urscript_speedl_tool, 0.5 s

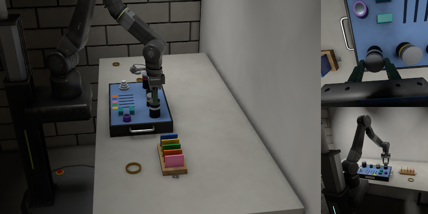R -34 767 1450, 0 100 0, -12 0 99, 47. Base. Camera 903, 0 49 87, 100 1 0

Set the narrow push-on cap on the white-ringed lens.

speedl(in_tool([0.001, 0.001, 0.017, 0.00, 0.00, 0.00]), a=5)
rq_move(111)
set_base([0.000, 0.000, 0.000])
